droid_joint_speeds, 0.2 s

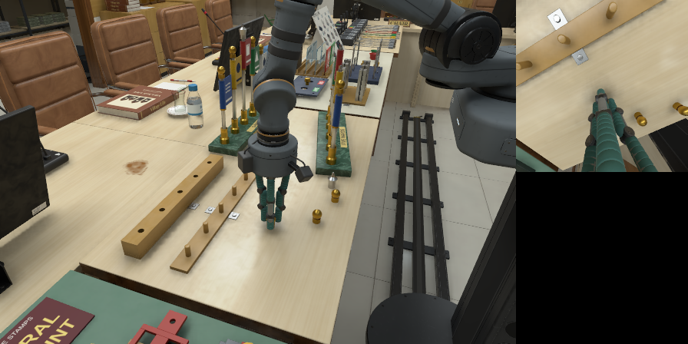R joints -30 3 55 113 -4 14 10, 494 237 23, 0 0 -100, 26 -97 0, 20. Torso joints 807. Base. Camera 294 852 535, 30 -80 -52, -93 -36 0

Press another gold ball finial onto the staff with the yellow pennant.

[0.00, 0.00, -0.07, 0.03, -0.01, 0.05, -0.01, 0.92, 0.001, 0.000, 0.000, 0.00]
